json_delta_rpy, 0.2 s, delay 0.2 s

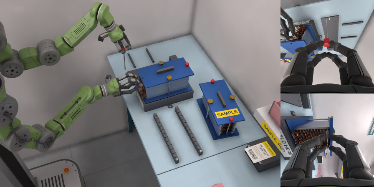R 648 44 165, 100 0 0, 0 -1 100, 9, tips 19 -12 146, 18 13 146, -18 13 146, -18 -12 146. L 654 212 250, 41 -7 -91, 17 99 0, 12, tips 19 12 146, 18 -16 146, -18 -6 146, -18 4 146. Base. Camera 354 -950 1278, 20 62 -76, 94 -33 -3

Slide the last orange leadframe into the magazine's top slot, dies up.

{"right": {"position": {"x": -5.7, "y": -0.9, "z": -2.6}, "rotation": {"roll": 13.8, "pitch": 0.0, "yaw": 0.1}, "grip": 0.09}, "left": {"grip": 0.00}}
